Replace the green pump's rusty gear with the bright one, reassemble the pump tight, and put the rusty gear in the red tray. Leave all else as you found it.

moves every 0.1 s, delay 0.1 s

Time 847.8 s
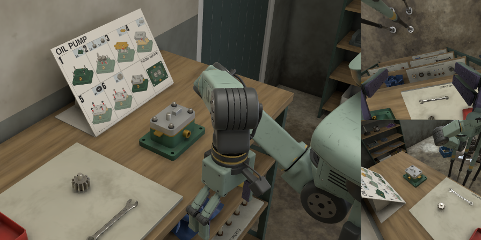C535 R519660396500600500426500433120e521637478

hold
B501502500
B503507500
B505515500
B508523500
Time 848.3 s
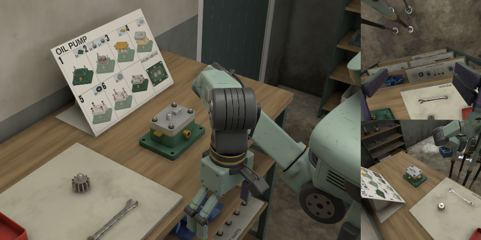C535 R518660395500600500426500433120e520637477

B510530500
B512534500
B513538500
B514540500
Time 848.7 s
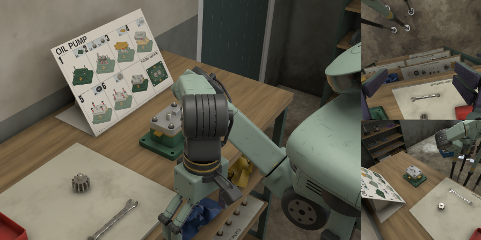C535 R505660390500600500426500433120e508637472

B514540500
B514539500
B513536500
B511531500
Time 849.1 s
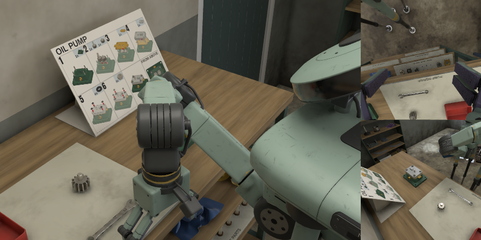C535 R488660383500600500426500433120e492637465

B509527500
B507520500
B505513500
hold
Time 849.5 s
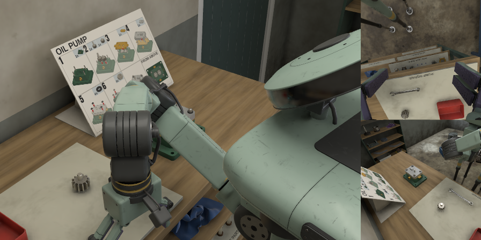C535 R478660379500600500426500433120e480637461

hold
hold
hold
hold
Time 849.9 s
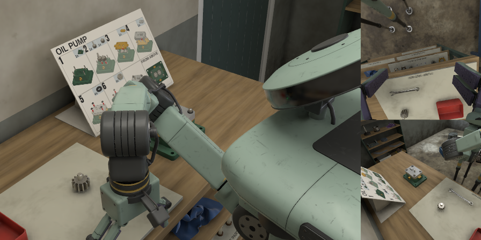C535 R478660379500600500426500433120e479637460

R501501513500514500460
R503502527500529500460
R504502539500541500460
R505503544500547500460
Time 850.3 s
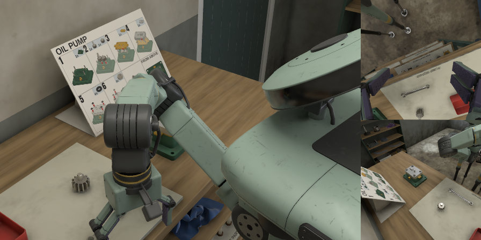C535 R479660386500600500410500456111e484636466

R505503547500550500460
R505503549500552500460
R505503548500551499460
R505504548500553499460
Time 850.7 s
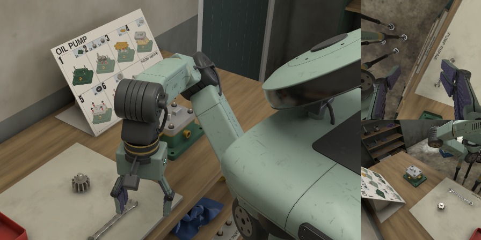C535 R481662406499600500404500529075e507633484

R505503549501553499460
R505503549501552500460
R505503549501552500468e550506513
R504503548501551500500e543509509
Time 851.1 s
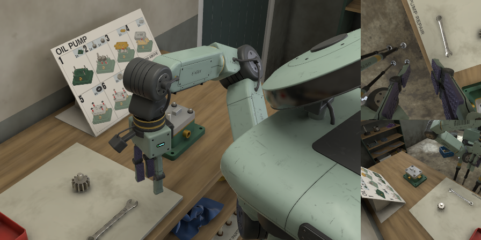C535 R483663427500600500452500588039e534632493

R504504549500552499500
R505504549501553499500
R505503548501552500500e540501497
R504503548501552500500e534503497
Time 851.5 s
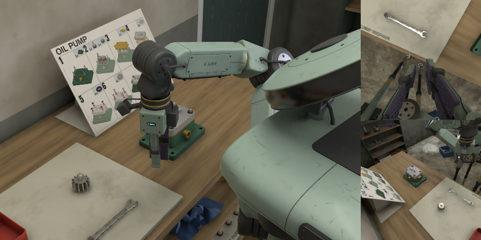C535 R485665448500600500528500596021e555633494

R504503549501552500500e532500492
R505503548501552500500e527502493
R505504548501552500500e522503495
R504507549501552500500e517504497
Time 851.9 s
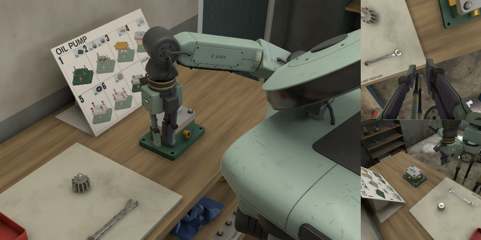C535 R488666468500600499587500550021e569635492

R504509548501552500500e515503496
R505512547501553500500e511506499
R505513546501552500500e509504499
R504514546501551500500e506507502
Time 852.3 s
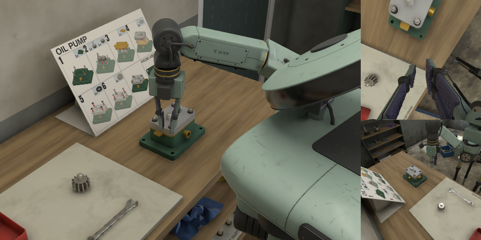C535 R490671489500600499596500474021e575637491

R503514543501548500500e504504501
R503514540501545500500e501509505
R502511532501537500500e499507505
R501508524500527500500
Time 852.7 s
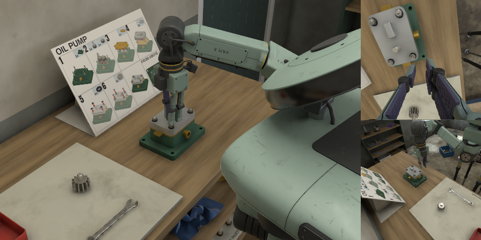C535 R492676506500600499558500419021e577640491

R500504513501515500500
R500501505
hold
hold
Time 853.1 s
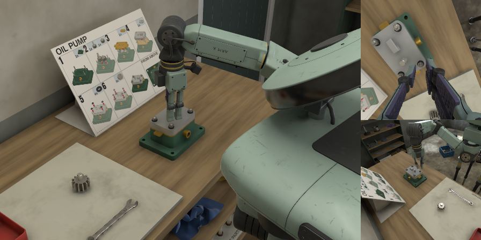C535 R492678511500600500541500409021e577640492

R498509499500500500500
R496518499
R497521500
R499517500
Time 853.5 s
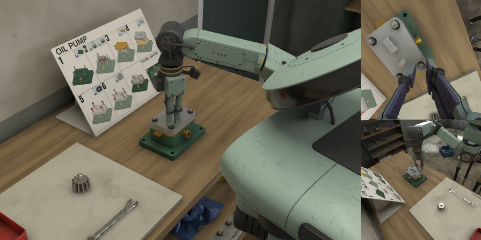C535 R491683511500600500541500409021e577641492

R500510500
hold
hold
R500500500500500500480
hold
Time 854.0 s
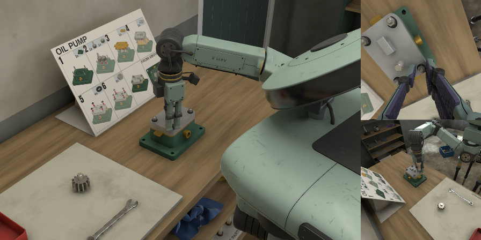C535 R491686511500600500541500409021e578643493

hold
hold
hold
hold
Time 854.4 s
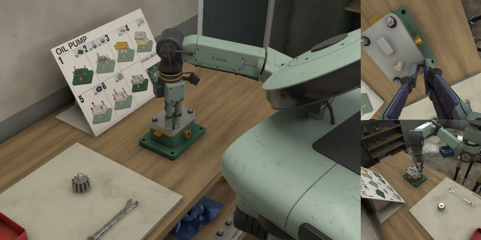C535 R491686511500600500541500409013e578643493

hold
hold
hold
hold
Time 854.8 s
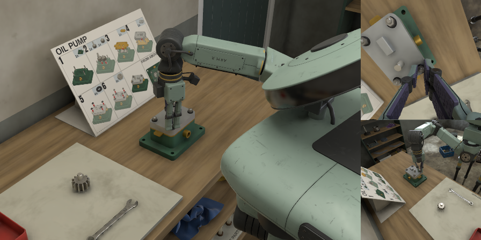C535 R491686511500600500541500409012e578643493

R500499500500477500500
R499499500500454500500
R499499500500445500500e494525514
R499499500500445500500e496521511
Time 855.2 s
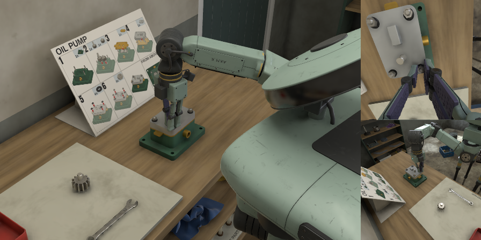C535 R491686511500600500575500434012e577646495

R499499500500444501500e498508504
R499499500500444501500e499504502
R499499500500444501500e500500500
R499499500500444500500e499502501
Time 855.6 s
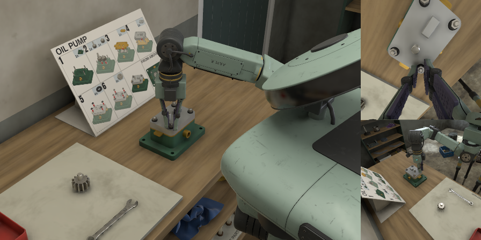C535 R491686511500600500600500509012e576652498

R499499500500443500500e500500500
R499499500500445501500e501497498
R499499500500444501500e500498499
R499499500500444500500e500499500
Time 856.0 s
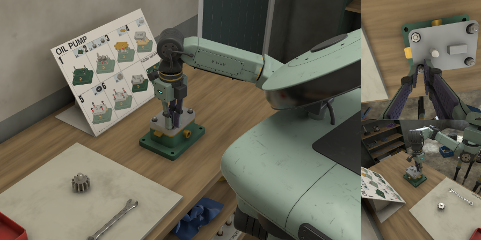C535 R491686511500600500561500579012e577652498

R499499500500445500500e499501501
R499499499500445501500e502497498
R499499499499443501500e499502501
R499499499499444500500e500499500
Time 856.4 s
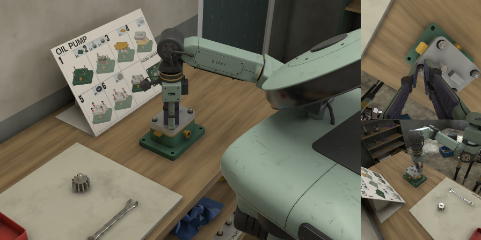C535 R492686511500600500484500599012e577652498

R499499499500444500500e499504502
R499499499500445500500e500500500
R499499499499445500500e500498499
R499499499499444500500e501496498
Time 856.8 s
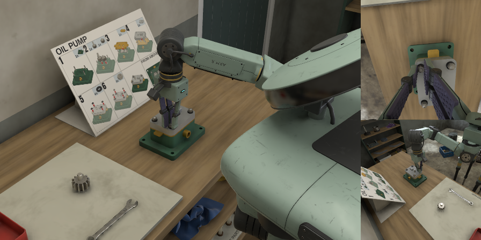C535 R491686511500600501418500557012e576653498

R499499499499443500500e499501501
R499499499499443500500e500500500
R499499499499444500500e501498499
R500499499500445500500e500500500
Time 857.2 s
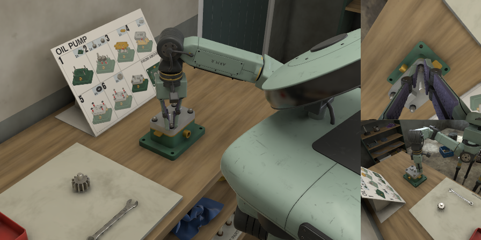C535 R491686511500600500402500478012e576652498

R500499499500443500500e499504502
R500499499500446500500e499501501
R500499500499458500500
R500499500499472500510
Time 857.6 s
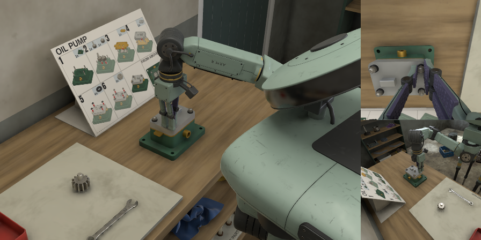C535 R491686511500600500447500415012e576653498

R500499500500485500507
hold
hold
R500500500500504500500e501496498
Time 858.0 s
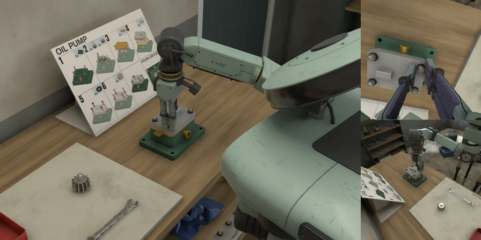C535 R491686511500600500464500407019e576655499

R500500500500523500500e503488494
R500500500500545500500
R500500500500555500500
R500500500500557500500e506475486
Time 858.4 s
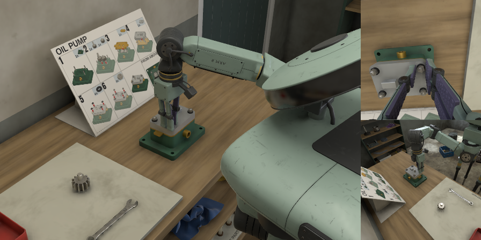C535 R491686511500600500427500431019e577650497

R501500500500556500500e504484491
R501499499500556501500e502492495
R500500500500557501500e501501500
R500500500500557500500e500499499
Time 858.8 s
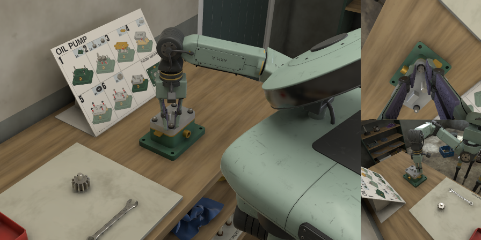C535 R491686511500600500400500507019e578644494

R499500500500556500500e499500500
R500500500500557500500e500502501
R500500500500557500500e500499500
R500500499500557500500e499501501
